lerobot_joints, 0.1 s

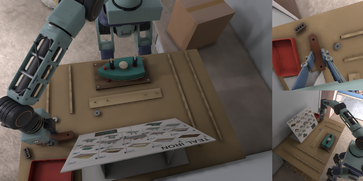R joints 30 71 -14 42 15 67 49, 595 -392 35, 1 0 -100, -100 -1 -1, 29. Torso joints 383. Base. Camera 795 -154 747, -43 16 -89, 20 98 7
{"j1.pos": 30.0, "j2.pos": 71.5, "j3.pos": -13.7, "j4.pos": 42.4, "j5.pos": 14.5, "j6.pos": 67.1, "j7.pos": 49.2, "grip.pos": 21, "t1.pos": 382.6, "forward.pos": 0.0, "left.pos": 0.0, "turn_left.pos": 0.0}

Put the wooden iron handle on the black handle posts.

{"j1.pos": 28.7, "j2.pos": 64.7, "j3.pos": -14.0, "j4.pos": 49.6, "j5.pos": 14.2, "j6.pos": 66.7, "j7.pos": 48.9, "grip.pos": 14, "t1.pos": 382.7, "forward.pos": 0.0, "left.pos": 0.0, "turn_left.pos": 0.0}
